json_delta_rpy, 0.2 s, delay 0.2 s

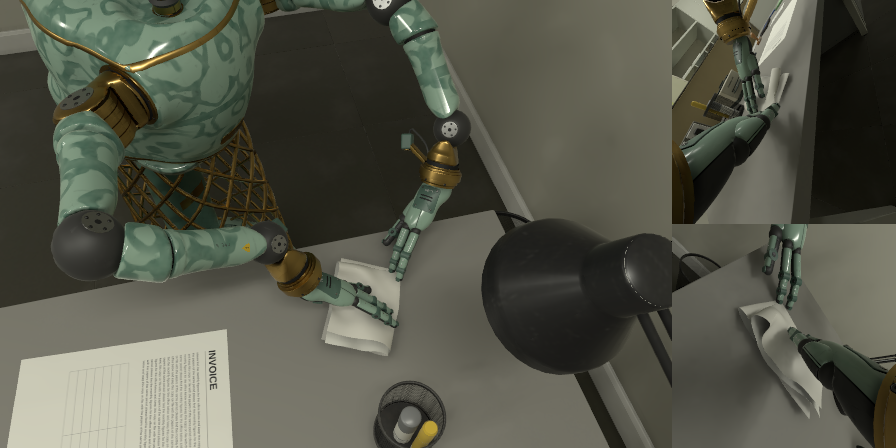R 431 -167 741, 4 -19 -98, 89 45 -5, 27, tips 47 87 63, 22 123 79, 4 131 83. L 479 29 740, 16 -2 -99, -4 100 -2, 24, tips 47 -87 62, 22 -119 83, 5 -129 82. Camera 603 -443 1505, -29 47 -84, 85 53 0

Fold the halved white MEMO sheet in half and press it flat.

{"right": {"position": {"x": 0.1, "y": -0.9, "z": -0.1}, "grip": 0.30, "index": {"index_x": 0.2, "index_y": -1.3, "index_z": 1.1}, "middle": {"middle_x": -0.3, "middle_y": -1.8, "middle_z": 1.7}}, "left": {"position": {"x": 7.0, "y": -15.2, "z": -5.1}, "index": {"index_x": -0.9, "index_y": -6.1, "index_z": -5.6}, "middle": {"middle_x": -1.5, "middle_y": -0.3, "middle_z": 1.0}}}
